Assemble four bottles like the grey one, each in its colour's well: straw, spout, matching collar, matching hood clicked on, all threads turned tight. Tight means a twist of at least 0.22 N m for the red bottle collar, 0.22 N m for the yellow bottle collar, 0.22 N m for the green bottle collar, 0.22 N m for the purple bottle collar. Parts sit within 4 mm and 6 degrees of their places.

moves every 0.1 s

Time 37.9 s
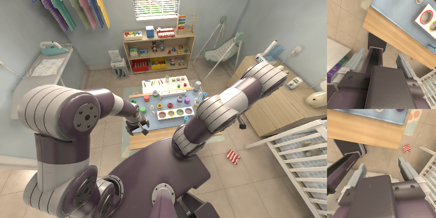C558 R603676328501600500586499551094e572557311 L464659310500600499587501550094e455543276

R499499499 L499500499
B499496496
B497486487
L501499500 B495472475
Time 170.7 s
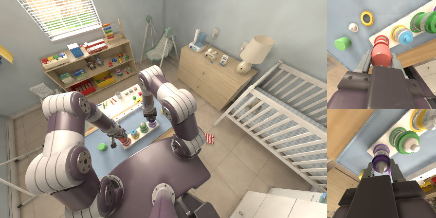C558 R476700351500600500401500486047e488576333 L426694309500600503600500498054e429569293

L500511499
R499501500 L500514498
L500517499
L499513502
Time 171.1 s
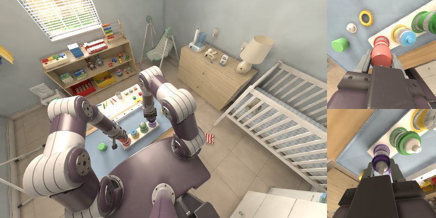C558 R476701351500600500401500486047e488577333 L426698310500600504600500497055e429573293

hold
hold
L499507500
hold
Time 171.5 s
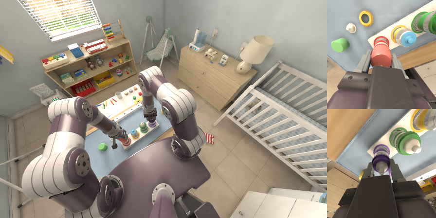C558 R476701351500600501401500486047e488577334 L426698310500600504600500498055e429573293

hold
R498499501
hold
hold
R498500501
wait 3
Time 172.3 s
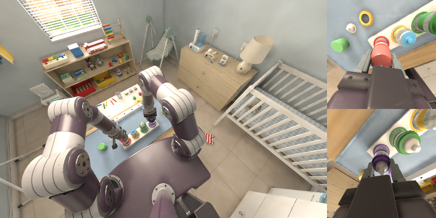C558 R476701352500600500401500486047e488577334 L426698310500600504600500498055e429573293

R499503501500523500500 L499504500
R499506501500545500500 L499502500499500500513
R499505500500555499500
R499505500500556500500 L499500500500500500500
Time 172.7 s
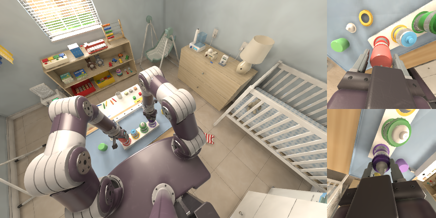C558 R476701352500600501407500537047e488578334 L426699310500600504600500498068e429573294

R500505500500557500500
R500505500500557500500 L499498500
R500505500500556500500 L499491500
R499505500500557500500 L499480501
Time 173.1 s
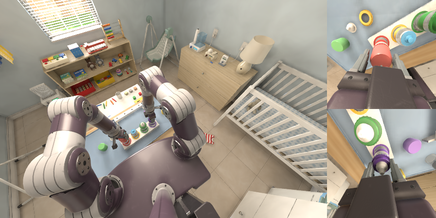C558 R476702352500600500454500589047e488578334 L426698310500600504600500498068e429572294

R499505500500557500500 L498467501
R499505500500557499500 L496459501
R499505500500557499500 L487465503
R500505500500557500500 L476478505499500500460
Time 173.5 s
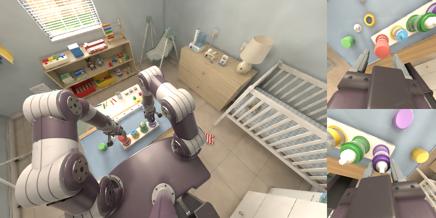C558 R476702352500600500544500590047e488578335 L424682311500600504600500497068e429559288

R500505500500557500500 L464496509498500500500
R499505500500557499500 L455511513
R499505500500557499500 L452523514498500500500
R499505500500556499500 L453529513
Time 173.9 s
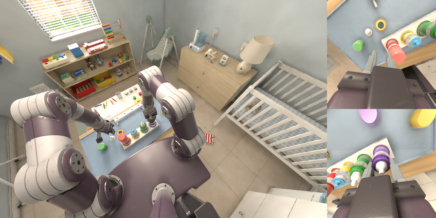C558 R476702351500600500592500538047e488578335 L410683314501600503600499497028e419564289

R500505500500556499500 L458536511499500501500
R500505500500557500500 L463541510
R500505500500557500500e502505498 L471545508499500501500e477542516
R500505500500557499500 L480546505e481542515
